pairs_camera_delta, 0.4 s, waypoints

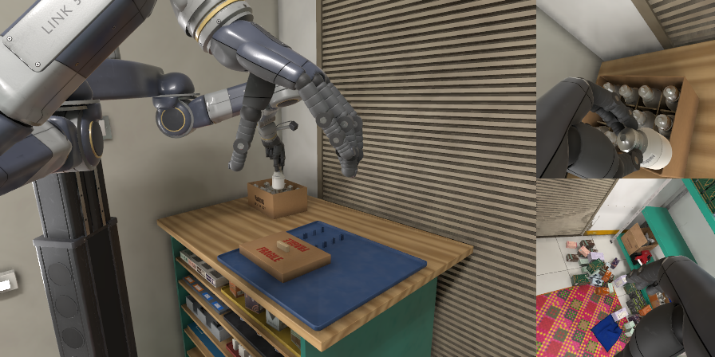R 24 -19 369, 4 97 25, 98 2 -22, 96, tips 15 -12 123, 21 106 124, 4 106 125, -13 107 122, -28 104 102. L 39 -44 1371, 4 97 24, -30 24 -92, 19, tips 15 -30 124, 24 -64 125, 6 -65 124, -10 -43 56, -22 -42 51. Base. Camera 510, -4 -97 -25

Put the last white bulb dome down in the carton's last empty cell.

R: position x=+0 y=+0 z=+0 | L: position x=-16 y=-4 z=+19 rotation rx=+0.3 ry=-2.2 rz=-0.5 grip=-15 thumb thumb_x=+1 thumb_y=-9 thumb_z=-2 index index_x=-1 index_y=+5 index_z=-1 middle middle_x=+0 middle_y=+4 middle_z=-2 ring ring_x=+0 ring_y=+1 ring_z=+0 little little_x=+0 little_y=+0 little_z=+0 | base forward=+0 left=+0 turn_left=+0.0
